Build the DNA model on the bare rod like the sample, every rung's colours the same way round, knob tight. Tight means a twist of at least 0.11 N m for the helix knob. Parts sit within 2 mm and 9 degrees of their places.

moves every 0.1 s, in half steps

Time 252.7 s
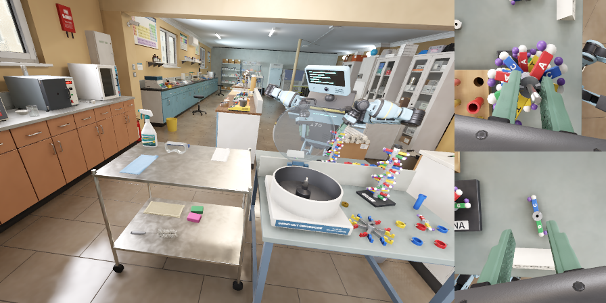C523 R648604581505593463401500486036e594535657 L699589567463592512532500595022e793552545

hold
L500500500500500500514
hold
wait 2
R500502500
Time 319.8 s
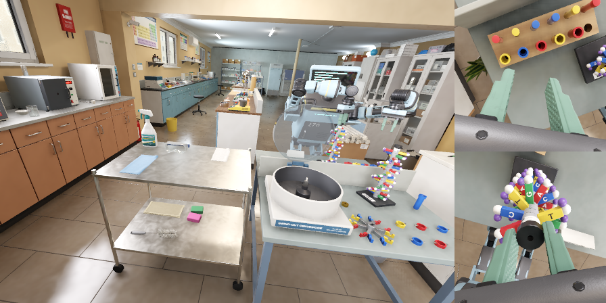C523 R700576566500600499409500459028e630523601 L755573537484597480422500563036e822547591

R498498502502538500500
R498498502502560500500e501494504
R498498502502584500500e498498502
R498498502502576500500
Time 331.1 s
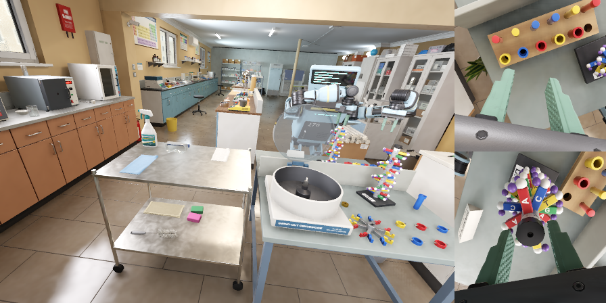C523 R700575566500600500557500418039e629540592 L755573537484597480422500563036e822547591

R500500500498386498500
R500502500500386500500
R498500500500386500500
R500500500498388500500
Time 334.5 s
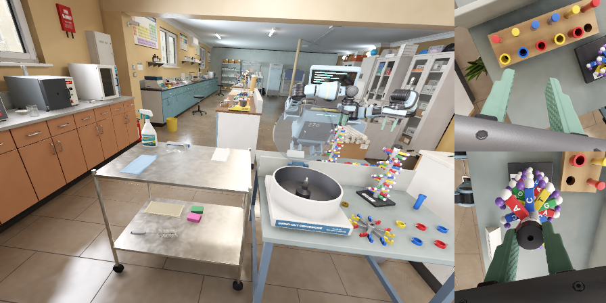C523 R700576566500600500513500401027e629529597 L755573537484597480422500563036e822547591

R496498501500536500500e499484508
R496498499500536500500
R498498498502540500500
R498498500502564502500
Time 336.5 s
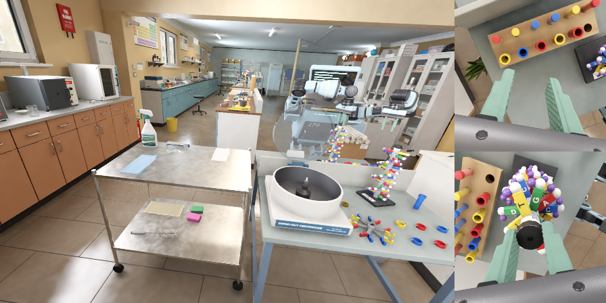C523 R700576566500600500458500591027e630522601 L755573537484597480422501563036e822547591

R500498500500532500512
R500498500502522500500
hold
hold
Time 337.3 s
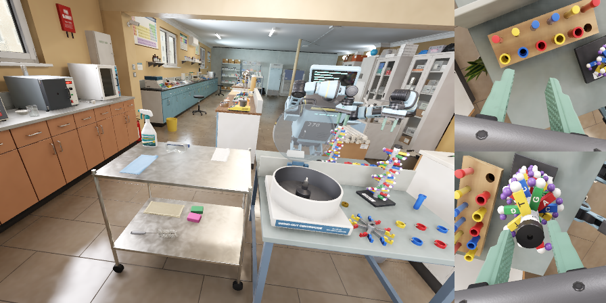C523 R700576566500600500445500583039e629526599 L755573538484597480422501563036e822546591

R500500500500388500500
R500500502498390500500
R500500500498390498500e497516492
R500502500498390498500
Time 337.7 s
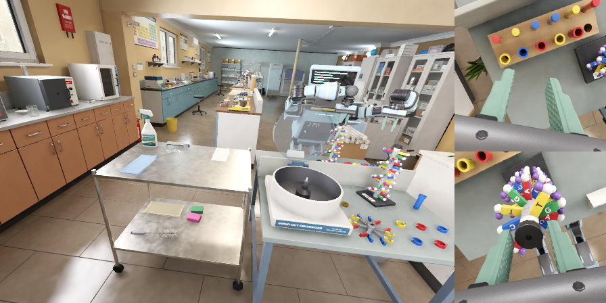C523 R700576567500600500404500526039e628531596 L755573537484597480422500563036e822547591

R500500500498388500500
R500500500498388500500
R500500500500388500500e501522490
R500500500500386500500
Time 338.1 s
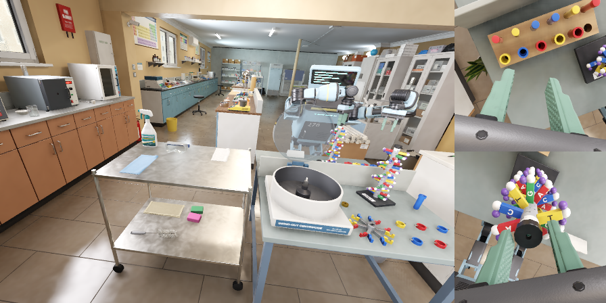C523 R700576566500600500421500438039e628536593 L755573537484597480422500563036e822547591

R500500500498388500500
R500502500498388500500
R500500500498386500500
R500500500500386500500e501516494
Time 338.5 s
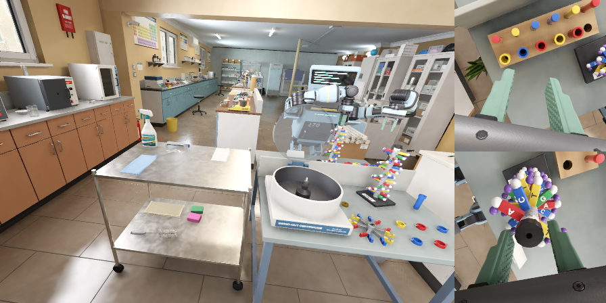C523 R700576566500600500493500400039e629541591 L755573537484597480422501563036e822547591

R498500500500386500500
R500500498498388500500
R500502500500386498500
R500500500500390500500e502508498
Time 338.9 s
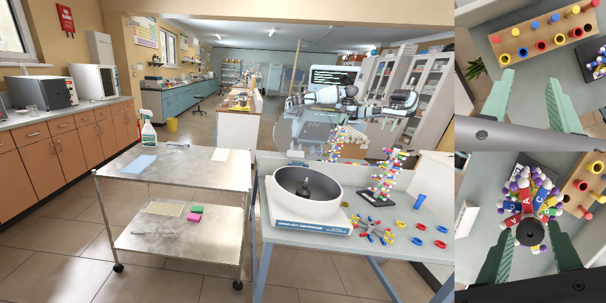C523 R700576566500600500570500428039e630545590 L755573537484597480422501563036e822546591

R500500500498390500500
R500500500498392500500e498494502
R500502500500392500500e497488505
R500500500500392500500
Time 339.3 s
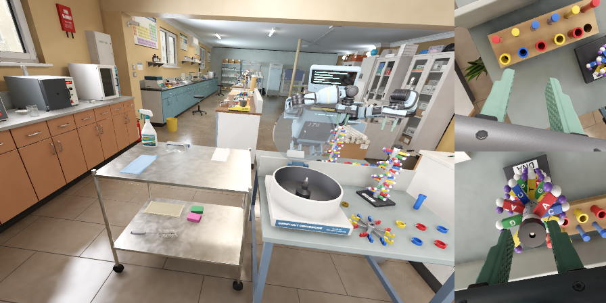C523 R700576566500600500600500490039e630544590 L755573537484597480422501563036e822546591

R500500500500388500500
R500500500498418498500
R500500500500462500500
R500498500500490500500
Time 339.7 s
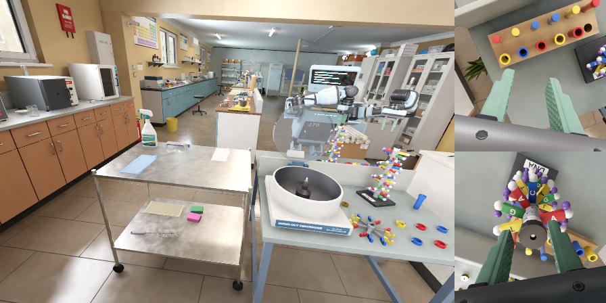C523 R700576566500600500583500555039e630547589 L755573537484597480422500563036e822547591

R500500500500500500461
hold
hold
hold
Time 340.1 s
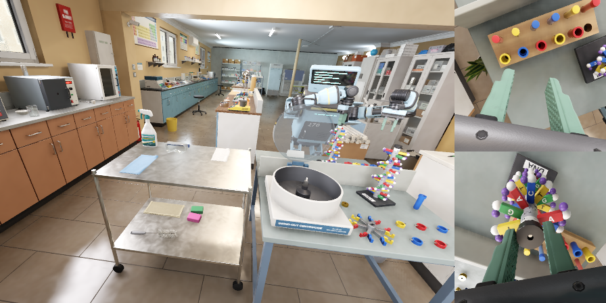C523 R700576567500600500583500556029e630547589 L755573538484597480422500563036e822547591

hold
hold
R498500498500538500500e490458515
R498500498500576500500e487434526
R498500498500592500500
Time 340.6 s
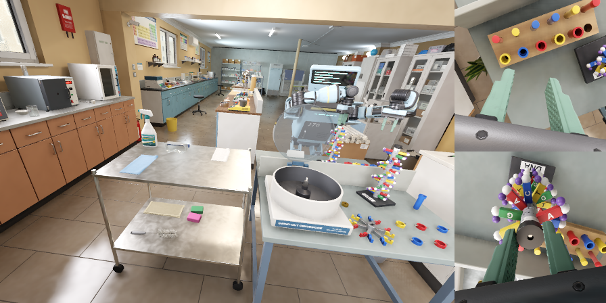C523 R700576567500600500595500533029e629540592 L755573538484597480422500563036e822547591

R496500499502590500500e498470512
R496500499502568500500
R496500499500546500500
R498500498500536502500
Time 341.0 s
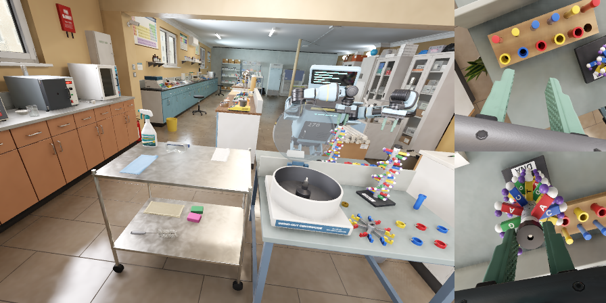C523 R700576567501600500599499483029e628536594 L755573538484597480422500563036e822547591

R498500498500534502500
R498500498500532500500
R496500499500536500500
R496500499500556500500
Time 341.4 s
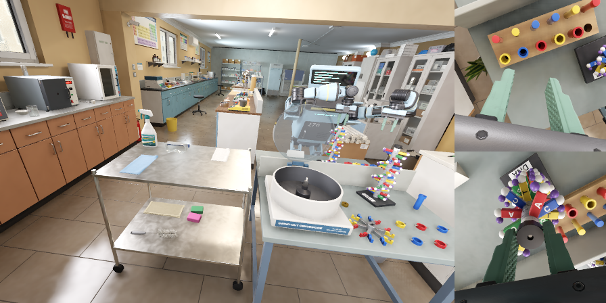C523 R700576567501600500592499460029e628535594 L755573538484597480422500563036e822547591

R498500498502580500500
R498500498502590502500
R496500499502590502500
R496500499500584502500
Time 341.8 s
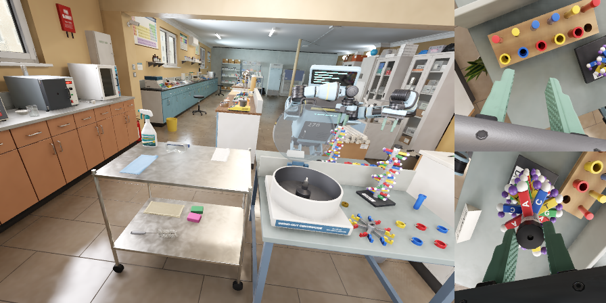C523 R700576567501600500552500415029e629532596 L755573538484597480422500563036e822547591

R496498499500578502500
R498500498502572502500
R498500498502570500500
R496498499502570500500
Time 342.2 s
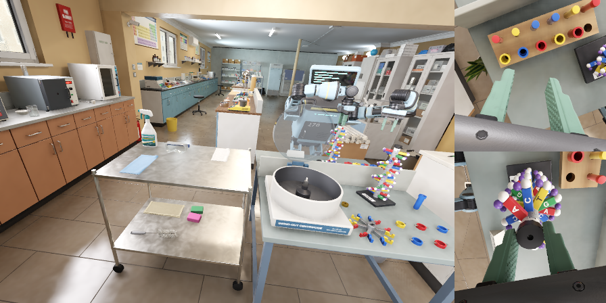C523 R700576567501600500508500400029e629529597 L755573538484597480422500563036e822547591

R496498499502568502500
R498498500502552502500
R498498500500534502500e503484510
R498498500500526500500
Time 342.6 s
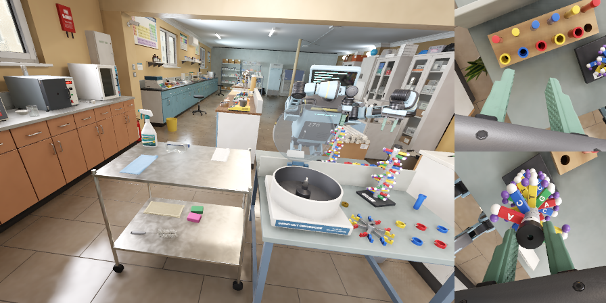C523 R700576566500600500467500406028e629526599 L755573537484597480422500563036e822547591

R498498500502524500500
R496498501502524500500
R498498500500528500500
R498498500502544502500e499506496
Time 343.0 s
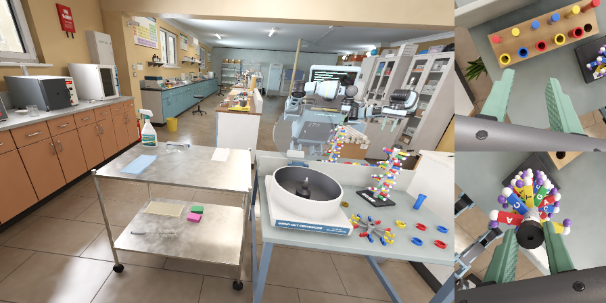C523 R700576566501600500451500413028e629524600 L755573537484597480422500563036e822547591

R498498500502560502500
R496498501502568500500
R498498500502570500500e499494506
R498498500502570500500
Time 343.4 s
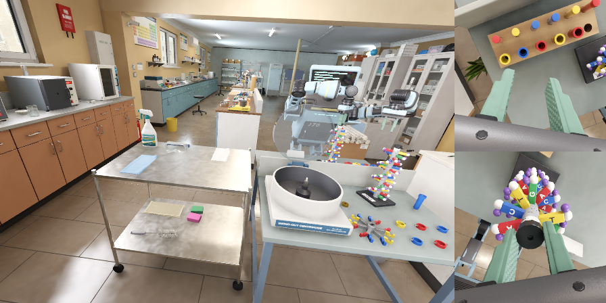C523 R700576566500600500419500442028e630524600 L755573537484597480422500563036e822547591

R498498500502566500500e497506496
R498498500502552500500
R498498500502534500500
R498498500500524500500
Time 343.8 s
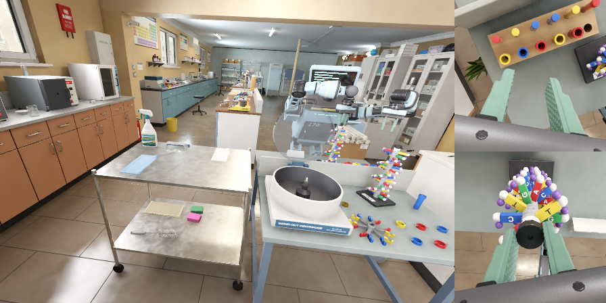C523 R700576566500600500402500482028e630524600 L755573537484597480422500563036e822547591

R498498500500522500500
R498498500500522500500
R498498500500526500500e498502500
R498498500502542500500e495514493
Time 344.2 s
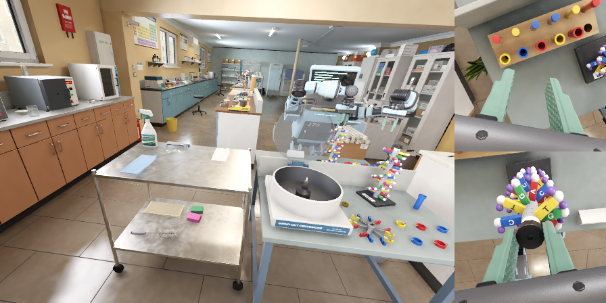C523 R700576566500600500400500500028e630524600 L755573537484597480422500563036e822547591

R498498500502558500500
R498498500500566500500
R498498500500568500500e498502498
R498498500502568500500
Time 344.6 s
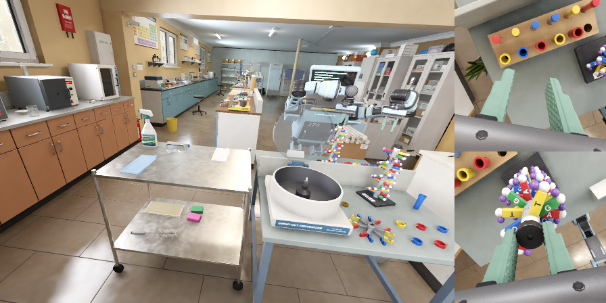C523 R700576566500600500410500544028e630524600 L755573538484597480422500563036e822547591

R498498500502568500500
R498498500500570500500e500500500
R500498500500566500500
R498498500502550500500
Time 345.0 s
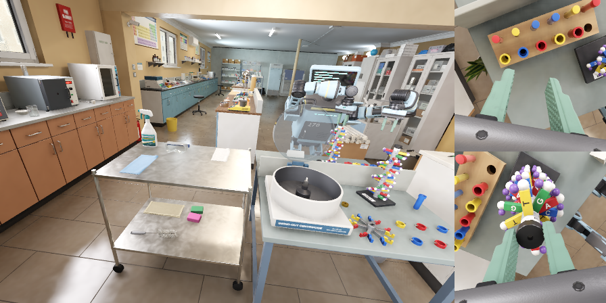C523 R700576566500600500443500582028e630524600 L755573537484597480422500563036e822547591

R498498500500532500500
R498498500500524500500
R500498500500522500500
R500498500500522502500
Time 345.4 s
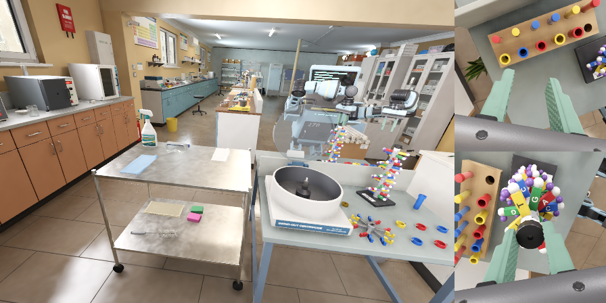C523 R700576566501600500461500592028e630523601 L755573537484597480422500563036e822547591

R498498500500522500500
R498498500500514500500
hold
hold
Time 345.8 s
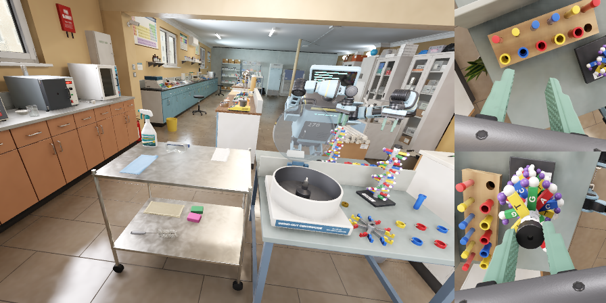C523 R700576566500600500471500596028e630522601 L755573537484597480422500563036e822547591

R500498500500500500510
hold
R500498500
hold
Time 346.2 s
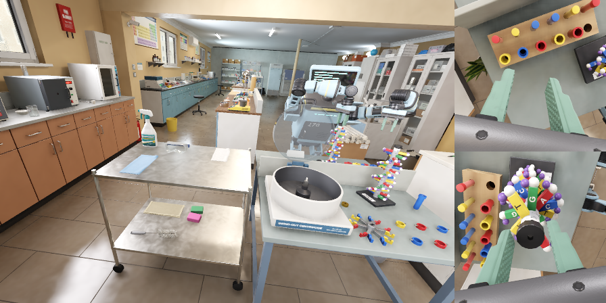C523 R700576566500600500471500596038e630522601 L755573537484597480422501563036e822547591

R500500500500492500500
R500500500500454500500
R498500500500412500500
R498502500498390500500
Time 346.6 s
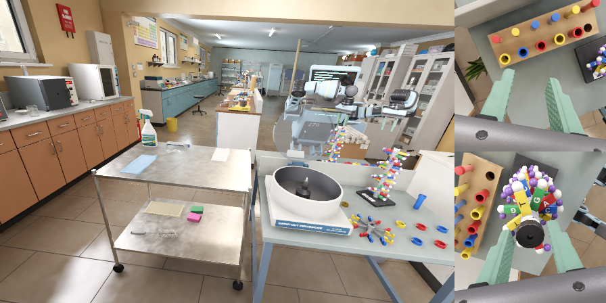C523 R700576566500600500441500581038e629525600 L755573538484597480422501563036e822547591

R500502500498388500500
R500500500498388500500
R500500500498388500500
R500502500498386500500
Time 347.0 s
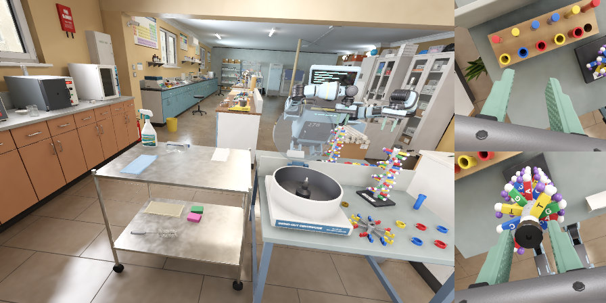C523 R700576566500600500401500512038e628531596 L755573537484597480422500563036e822547591

R500502500500386500500
R500500500500386500500e501522490
R500500500498386500500
R500500500498388500500
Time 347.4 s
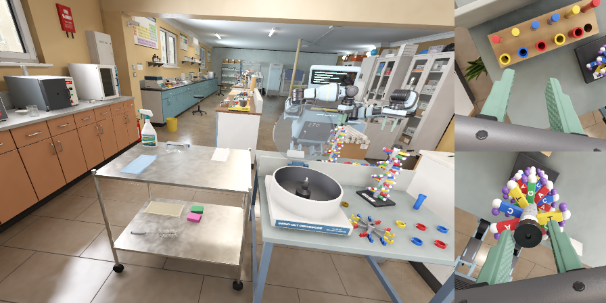C523 R700576566500600500425500434038e629537593 L755573537484597480422500563036e822547591

R500500500500386500500
R500500498500386500500
R500500500498386498500e503518492
R500500500498386498500
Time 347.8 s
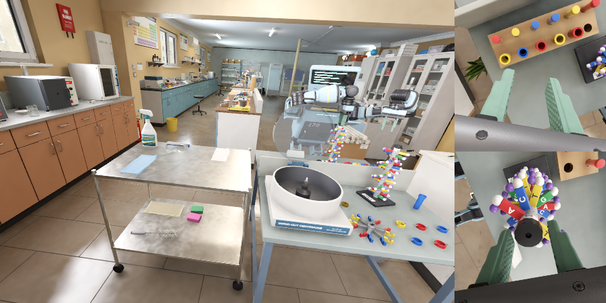C523 R700576566500600500499500400038e629542591 L755573537484597480422500563036e822547591

R498500500498386500500
R500502500500388500500
R500502500500386500500e503512495
R500500500498388500500e498494502
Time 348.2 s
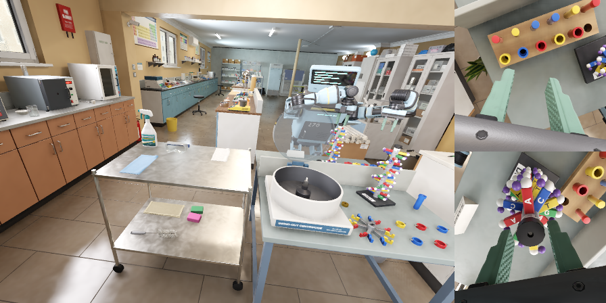C523 R700576566501600500574500433038e630546590 L755573537484597480422500563036e822547591

R500500500498392500500e498494502
R500500500500394500500
R500500500500392500500e502506498
R500500500498392500500e499488504
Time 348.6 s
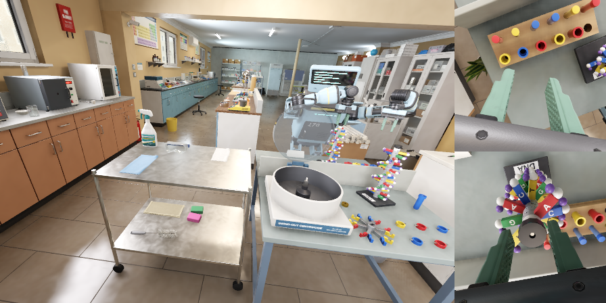C523 R700576566500600500600500506038e630546590 L755573537484597480422500563036e822547591

R500500500498392500500
R500500500500424500500
R500500500500466500500
R500500500
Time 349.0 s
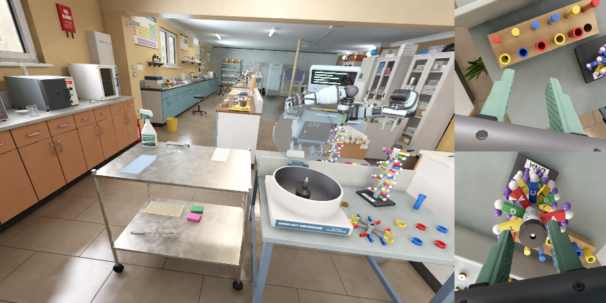C523 R700576566500600500582500557038e630546590 L755573537484597480422500563036e822547591

R500500500500500500461
hold
hold
hold
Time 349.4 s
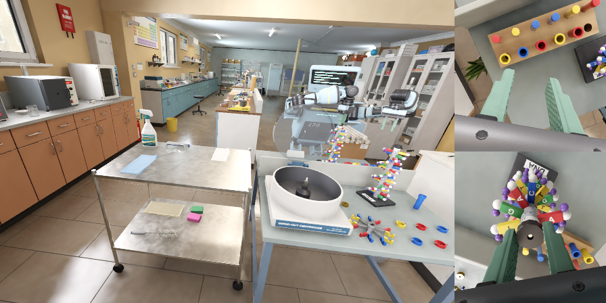C523 R700576567500600500582500558028e630546590 L755573538484597480422500563036e822547591

hold
hold
R498500498500528500500e492466513
R498500498500556500500e487442524
R496500499500570500500
